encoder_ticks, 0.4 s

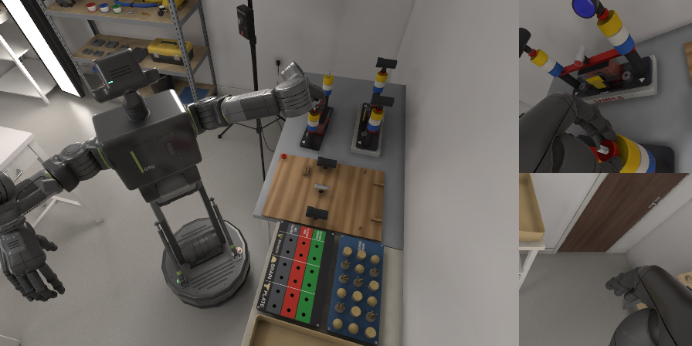R joints 98 64 -48 115 -95 109 -134, 381 -307 449, 0 0 -100, 100 0 0, 96, tips 15 -12 123, 21 106 124, 4 106 125, -13 107 122, -28 104 102. L joints 121 35 84 119 -66 -63 -93, 26 672 228, -1 0 -100, -23 -97 1, 17, tips 17 -32 123, 23 -63 125, 6 -64 125, -10 -40 58, -21 -40 53. Torso joints 380. Base. Camera 848 19 1126, -56 25 -79, 46 88 -5
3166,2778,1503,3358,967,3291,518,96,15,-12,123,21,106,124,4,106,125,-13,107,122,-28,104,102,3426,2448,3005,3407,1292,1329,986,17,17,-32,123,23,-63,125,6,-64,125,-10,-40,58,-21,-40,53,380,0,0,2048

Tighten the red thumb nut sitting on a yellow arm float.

3168,2776,1503,3356,967,3293,518,96,15,-12,123,21,106,124,4,106,125,-13,107,122,-28,104,102,3504,2612,2927,3212,1122,1001,561,2,16,-48,118,22,-57,123,6,-56,121,-11,-42,56,-21,-42,51,379,0,0,2048
